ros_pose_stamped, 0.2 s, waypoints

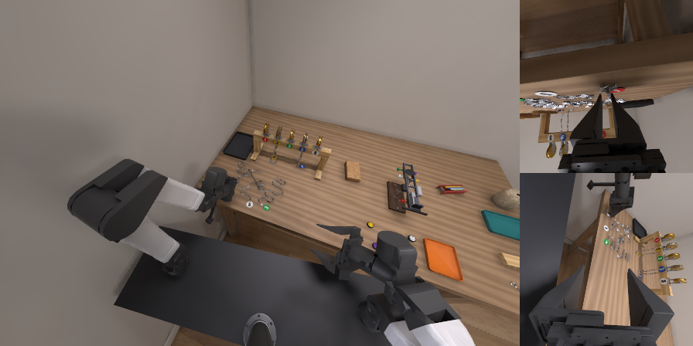R 210 -119 960, 47 70 -54, 80 -7 60, 75. L 375 226 819, 72 -14 -68, 20 98 1, 16. Camera 26 16 1497, 58 13 -81, 22 -98 0
right_pose: {position: {x: 0.2102, y: -0.1194, z: 0.9600}, orientation: {x: -0.556, y: -0.679, z: -0.477, w: 0.043}}
right_gripper: {position: 0.0750}
left_pose: {position: {x: 0.3748, y: 0.2261, z: 0.8193}, orientation: {x: 0.095, y: 0.910, z: -0.034, w: 0.401}}
left_gripper: {position: 0.0161}

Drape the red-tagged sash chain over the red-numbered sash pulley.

right_pose: {position: {x: 0.2103, y: -0.1194, z: 0.9601}, orientation: {x: -0.556, y: -0.679, z: -0.477, w: 0.043}}
left_pose: {position: {x: 0.3755, y: 0.2260, z: 0.8237}, orientation: {x: 0.095, y: 0.910, z: -0.034, w: 0.403}}
